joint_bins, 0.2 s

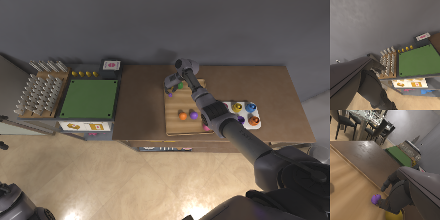R joints 39 11 47 46 -80 -82, 592 -283 63, 0 0 -100, 34 94 0, 9, tips 15 30 124, 22 63 125, 5 43 74, -11 40 66, -27 38 59. L joints 37 28 99 28 -97 4, 594 426 366, 0 0 -100, -100 0 0, 96, tips 15 12 123, 26 -105 124, 5 -106 125, -16 -106 122, -40 -102 103. Torso joints 662. Camera 210 -28 850, 33 -19 -92, -49 -87 0

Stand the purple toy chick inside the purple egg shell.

134 127 109 128 137 118 24 128 128 128 128 128 128 128 128 128 128 128 128 128 128 128 128 128 128 128 128 128 255 128 128 128 128 128 128 128 128 128 128 128 128 128 128 128 128
